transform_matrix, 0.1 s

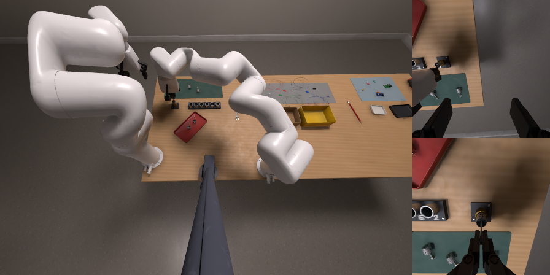R 442 257 91, 0 0 -100, -10 100 0, 4. L 443 419 230, 0 0 -100, 0 100 0, 89. Camera -103 5 783, 37 3 -93, 8 -100 0
right matrix: -0.995 -0.095 -0.001 0.442 -0.095 0.995 -0.001 0.257 0.001 -0.001 -1.000 0.091; gripper: 0.004
left matrix: -1.000 0.000 0.000 0.443 0.000 1.000 0.000 0.419 0.000 0.000 -1.000 0.230; gripper: 0.089

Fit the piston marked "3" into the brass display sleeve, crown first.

right matrix: -0.995 -0.095 0.000 0.442 -0.095 0.995 0.000 0.257 0.000 0.000 -1.000 0.087; gripper: 0.000
